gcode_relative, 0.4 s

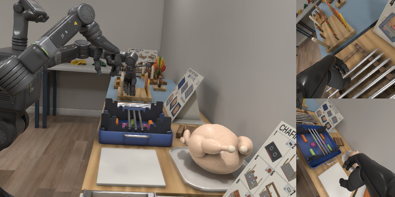R 422 -292 1183, 0 0 -100, 90 43 0, 32, tips 15 23 124, 23 71 125, 7 70 126, -10 40 66, -21 39 60. L 546 478 953, 3 -30 -95, 1 -95 30, 15, tips 15 -32 124, 21 -62 126, 4 -62 125, -12 -62 122, -28 -64 109. Base. Camera 488 -1456 1349, 8 97 -21, 99 -6 8

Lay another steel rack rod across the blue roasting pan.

T1 G91 G1 X-0.2 Y0.2 Z0.1 A0.0 B0.0 C0.0 S32.2
T2 G91 G1 X0.3 Y13.3 Z-18.8 A-1.6 B1.2 C4.3 S15.4
